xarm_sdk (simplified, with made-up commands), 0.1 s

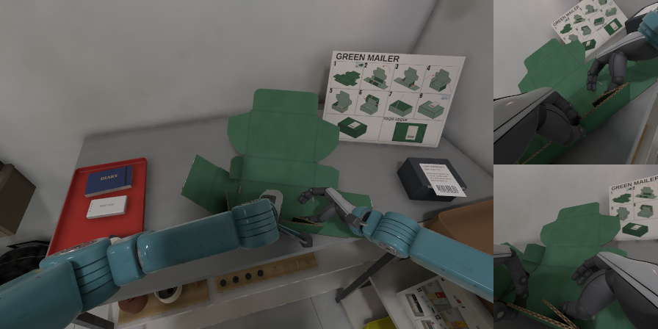R 464 -152 861, 11 76 -64, 99 -14 0, 46, tips 16 17 125, 21 78 125, 4 78 125. L 422 -70 874, 2 -14 -99, -99 15 -4, 0, tips 15 -37 124, 21 -48 123, 8 -49 124. Base. Head 0 48. Camera 129 1 1411, 67 0 -74, 0 -100 0
right.set_servo_cartesian([464.5, -151.7, 860.7, 180.0, -50.2, 82.2])
right.set_gripper_position(408)
right.move_thumb(16.0, 17.2, 124.6)
right.move_index(20.7, 78.1, 125.0)
right.move_middle(4.3, 78.4, 125.0)
left.set_servo_cartesian([422.2, -69.8, 874.2, -177.6, -7.8, -98.8])
left.set_gripper_position(0)
left.move_thumb(15.5, -36.8, 123.6)
left.move_index(20.5, -48.2, 123.1)
left.move_middle(7.9, -49.4, 124.3)
base.move(0.0, 0.0, 0.0)
head.move(0.1, 47.9)

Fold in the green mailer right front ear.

right.set_servo_cartesian([478.6, -192.7, 869.7, 180.0, -50.2, 82.1])
right.set_gripper_position(429)
right.move_thumb(16.0, 14.2, 124.6)
right.move_index(20.6, 78.3, 125.0)
right.move_middle(4.4, 78.0, 125.0)
left.set_servo_cartesian([422.5, -70.2, 865.3, -177.8, -7.5, -98.7])
left.move_thumb(19.3, -68.6, 107.8)
left.move_index(19.5, -33.4, 114.8)
left.move_middle(5.2, -39.1, 118.8)
